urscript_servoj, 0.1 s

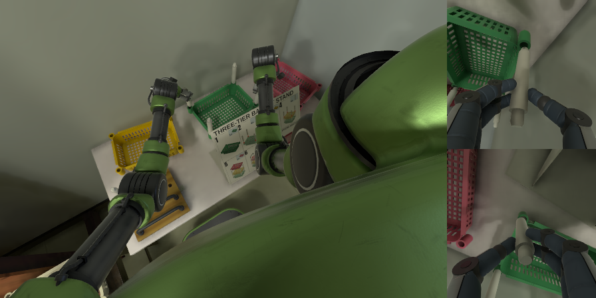R joints 29 16 98 -17 -77 -155, 532 -503 188, 0 0 -100, -57 82 1, 11, tips 0 -14 143, 12 14 145, -12 14 146. L joints -33 35 59 -20 -47 -106, 688 -202 185, 19 -54 -82, 94 34 -1, 13, tips 0 15 144, 12 -15 146, -12 -15 146. Torso joints 642. Base. Camera 86 -34 905, 35 -22 -91, -52 -85 0
servoj([0.4998, 0.2716, 1.7071, -0.2962, -1.3467, -2.7102]) # right
rq_move(234) # right
set_thumb([0.000, -0.014, 0.143]) # right
set_index([0.012, 0.014, 0.145]) # right
set_middle([-0.012, 0.014, 0.146]) # right
servoj([-0.5799, 0.6196, 1.0289, -0.3497, -0.8130, -1.8512]) # left
rq_move(228) # left
set_thumb([0.000, 0.015, 0.144]) # left
set_index([0.012, -0.015, 0.146]) # left
set_middle([-0.012, -0.015, 0.146]) # left
set_torso([0.642])
set_base([0.000, 0.000, 0.0000])

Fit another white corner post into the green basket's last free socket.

servoj([0.5070, 0.2901, 1.6926, -0.2742, -1.3764, -2.7181]) # right
rq_move(255) # right
set_thumb([0.000, 0.012, 0.130]) # right
set_index([0.012, -0.011, 0.133]) # right
set_middle([-0.012, -0.011, 0.133]) # right
servoj([-0.5826, 0.6594, 0.9869, -0.3434, -0.8623, -1.8721]) # left
rq_move(255) # left
set_thumb([0.000, -0.004, 0.136]) # left
set_index([0.012, 0.004, 0.137]) # left
set_middle([-0.012, 0.003, 0.138]) # left
